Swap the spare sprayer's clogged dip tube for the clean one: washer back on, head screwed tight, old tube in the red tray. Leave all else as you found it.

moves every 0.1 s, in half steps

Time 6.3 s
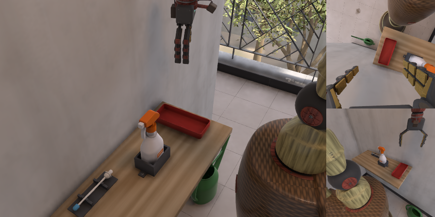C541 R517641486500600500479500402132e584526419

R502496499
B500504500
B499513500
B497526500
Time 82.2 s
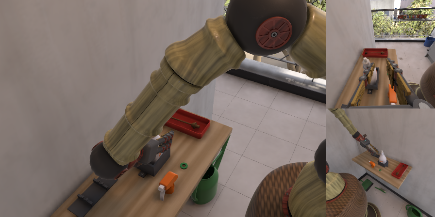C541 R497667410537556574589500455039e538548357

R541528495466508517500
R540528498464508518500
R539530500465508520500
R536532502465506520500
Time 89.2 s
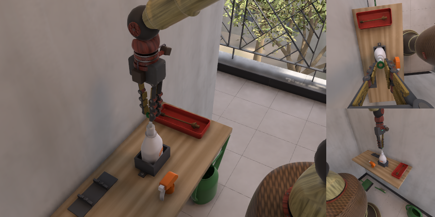C541 R488654426500600500580500440024e564531376

R502506499
R502508499
R502508499
R502508499
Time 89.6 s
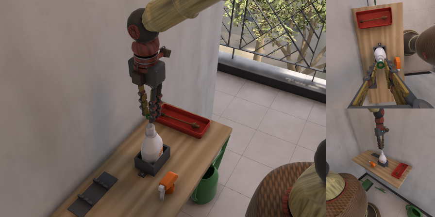C541 R488656426500600499580500440024e563532377

R502508499
R502508499503500501500
R502510499
R502510499
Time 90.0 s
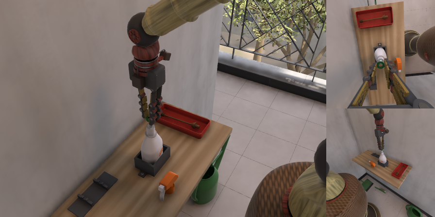C541 R488658426500600500580500440024e562532377

R502510499
R502508499
R503508498
R503508498
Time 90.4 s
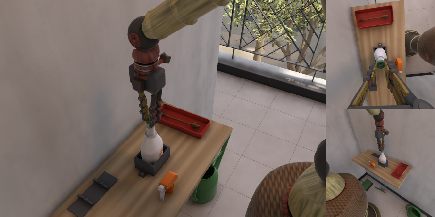C541 R488661426500600501580500440024e561533378

R502510499
R502510499
R502510499
R502508499
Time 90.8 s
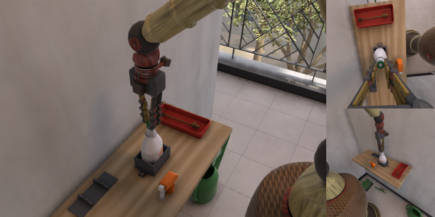C541 R488663426500600500580500440024e560534378

R502508499
R502508499
R502510499
R502506499
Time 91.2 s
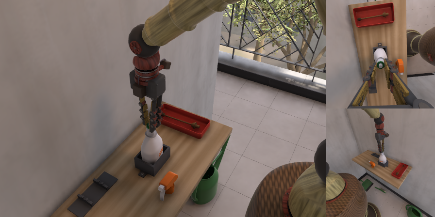C541 R488666426500600501580500440024e559534379

R502496499
hold
hold
hold
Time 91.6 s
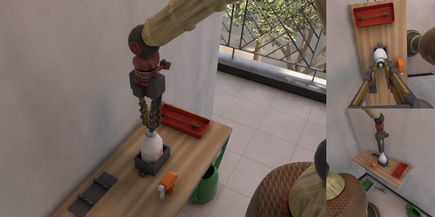C541 R488666426500600501580500440024e559534379

hold
hold
R503498498500500500511
hold
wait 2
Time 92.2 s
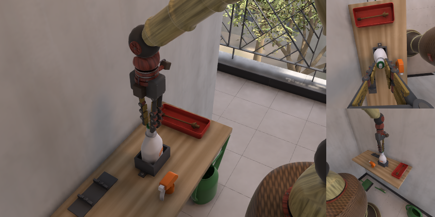C541 R488666426500600500580500440030e559534379

R502496499
hold
hold
R502486496
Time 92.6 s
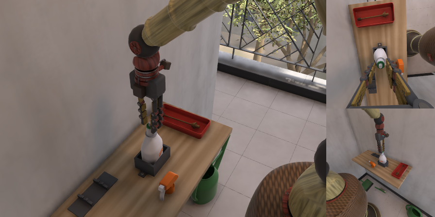C541 R488666426500600500580500440035e559534379

R504470495500500500515
R510456485
R520454470498500501500
R532474447497498502500
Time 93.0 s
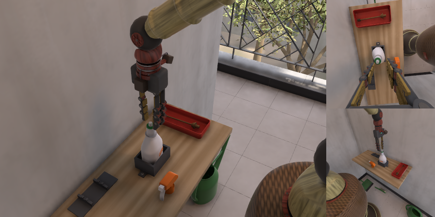C541 R490658422500600500580500440041e564531375

R541504428495496503500
R545532419493494504500
R545550419493494504500
R541566430491494505500
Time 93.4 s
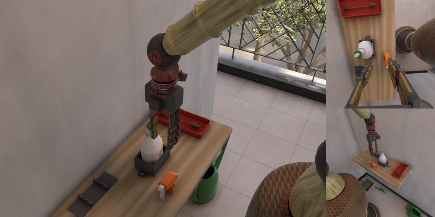C541 R499666406497600496582500443050e571529369

R533578444491494505500
R521578465493496504500
R512570481494496501500
R506552494
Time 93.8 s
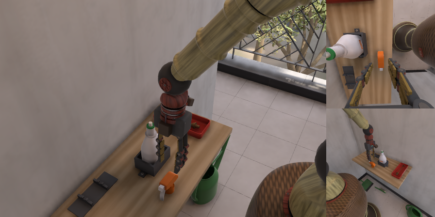C541 R503681399495600491584499446050e568533371

R503536498
R504520500
hold
hold
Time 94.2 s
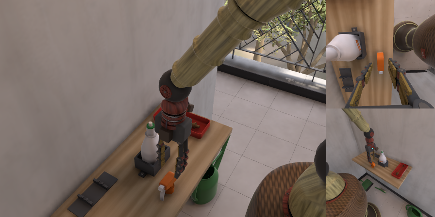C541 R503685400495599491584499446050e564535373

hold
hold
R499514498501500502500
R498532497
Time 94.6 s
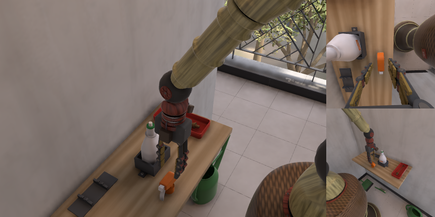C541 R503687399495599492584500446050e564535373

R499550494
R499556494
R500548496
R501532497
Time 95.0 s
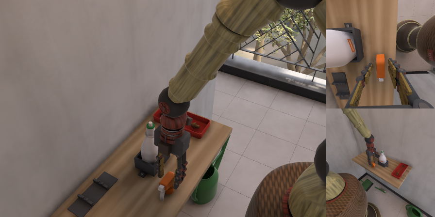C541 R502698398495600491584500446050e557540377

R502514499
hold
hold
R502496499498500501469
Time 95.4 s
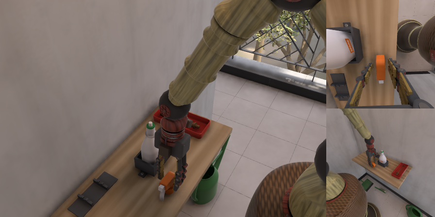C541 R502699398494599492584500446050e556541377

hold
hold
hold
hold
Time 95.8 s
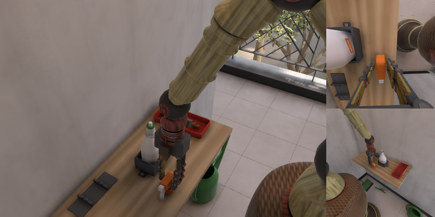C541 R502699398494599491584500446036e556541377

hold
hold
hold
hold
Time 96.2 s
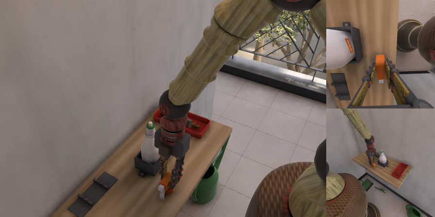C541 R502699398494599491584500446026e556541377

hold
R503498501500500500504
hold
hold
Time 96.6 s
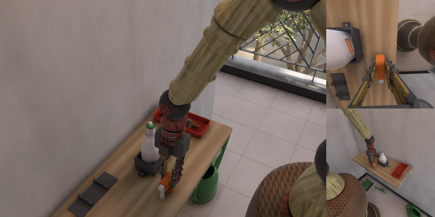C541 R502699398494599491584500446026e556541377

R502498499
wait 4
R501482502
R501464502
R498442508503492501500
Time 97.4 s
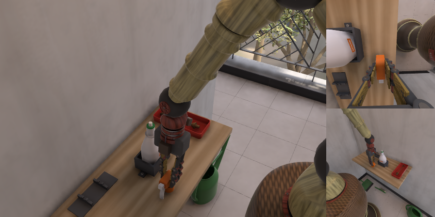C541 R502696398494599491584500446026e558540376

R498430513503484498500
R494426517503474498500
R491430521503468498500
R491434524503464498500
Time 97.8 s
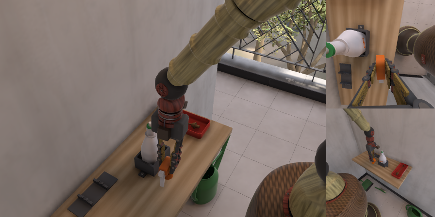C541 R501683402496600493592501460026e564535373

R490436527505462497500
R490436527506462499500
R488436528506464499500
R489436529504464500500
